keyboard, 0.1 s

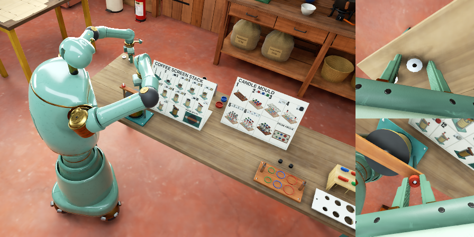R -118 1069 1165, 0 100 0, 96 0 28, 21. L -271 1277 1757, 0 100 1, 28 1 -96, 52. Base. Camera 1290, 5 74 67, 100 -7 0

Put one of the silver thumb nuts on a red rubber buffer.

R> x20 L> x40
